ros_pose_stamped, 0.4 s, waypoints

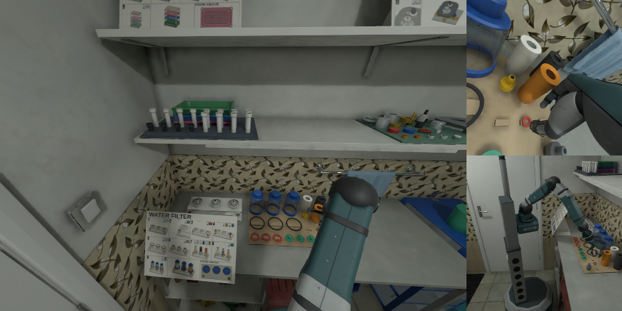R 440 -481 84, -1 1 -100, 60 -80 -1, 16, tips 15 25 124, 15 69 125, 6 43 74. Base. Camera 27 148 847, 83 -23 -50, -27 -96 0
pose: {position: {x: 0.4404, y: -0.4807, z: 0.0841}, orientation: {x: -0.949, y: -0.316, z: 0.001, w: 0.006}}
gripper: {position: 0.0164}
thumb: {thumb_x: 0.0151, thumb_y: 0.0247, thumb_z: 0.1240}
index: {index_x: 0.0155, index_y: 0.0687, index_z: 0.1253}
middle: {middle_x: 0.0063, middle_y: 0.0435, middle_z: 0.0741}
base: {forward: 0.0000, left: 0.0000, turn_left: 0.000}

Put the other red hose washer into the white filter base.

pose: {position: {x: 0.4370, y: -0.4873, z: 0.0246}, orientation: {x: -0.950, y: -0.311, z: -0.001, w: 0.000}}
thumb: {thumb_x: 0.0150, thumb_y: 0.0245, thumb_z: 0.1240}
index: {index_x: 0.0146, index_y: 0.0694, index_z: 0.1253}
middle: {middle_x: 0.0063, middle_y: 0.0434, middle_z: 0.0742}
base: {forward: 0.0002, left: 0.0000, turn_left: 0.000}
